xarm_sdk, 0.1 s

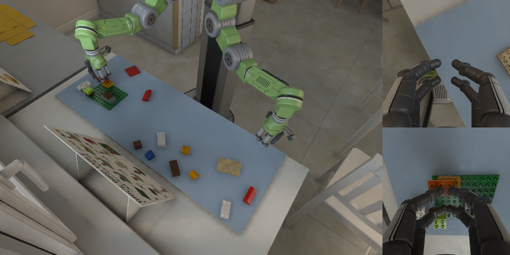R 576 -66 75, 0 -1 -100, -38 92 -1, 7, tips 19 -11 146, 18 12 146, -18 7 144, -18 -5 144. L 136 622 77, 0 0 -100, 100 -7 0, 18, tips 18 17 146, 18 -17 147, -18 -18 146, -18 17 146. Base. Camera 747 880 919, -36 -46 -81, -83 56 6
right.set_servo_cartesian([575.8, -66.2, 75.4, -179.7, -0.1, -157.5])
right.set_gripper_position(46)
right.move_thumb(18.7, -11.2, 146.0)
right.move_index(18.4, 11.6, 146.4)
right.move_middle(-18.4, 6.6, 143.7)
right.move_ring(-18.4, -5.4, 143.8)
left.set_servo_cartesian([135.9, 621.5, 76.9, -179.9, 0.0, 86.2])
left.set_gripper_position(121)
left.move_thumb(18.3, 16.8, 146.3)
left.move_index(18.4, -17.1, 146.6)
left.move_middle(-18.4, -17.7, 146.2)
left.move_ring(-18.4, 17.5, 146.2)
base.move(0.0, 0.0, 0.0)

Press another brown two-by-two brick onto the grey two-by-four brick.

right.set_servo_cartesian([575.8, -66.5, 69.8, -179.7, -0.2, -157.6])
right.set_gripper_position(0)
right.move_thumb(18.7, -1.7, 141.6)
right.move_index(18.4, -2.9, 139.8)
right.move_middle(-18.4, 0.5, 140.8)
right.move_ring(-18.4, 0.8, 140.8)
left.set_servo_cartesian([135.9, 621.9, 76.7, -179.9, 0.0, 86.2])
left.move_thumb(18.3, 16.9, 146.3)
left.move_index(18.4, -17.0, 146.5)
left.move_middle(-18.4, -17.7, 146.1)
